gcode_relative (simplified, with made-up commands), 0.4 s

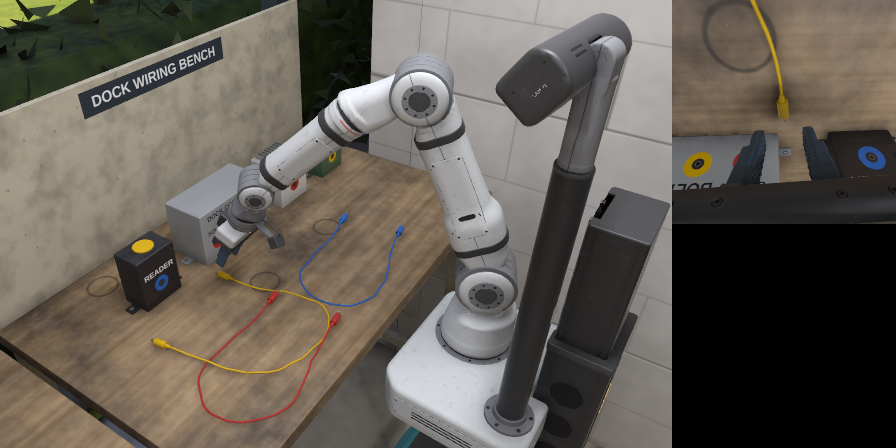R 566 201 955, 43 6 -90, -12 99 1, 36. Camera -219 873 1761, 48 -65 -58, -81 -59 -1

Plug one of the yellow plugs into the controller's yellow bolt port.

G91 G1 X11.0 Y1.5 Z-32.0 A0.0 B0.4 C0.0 S36.2
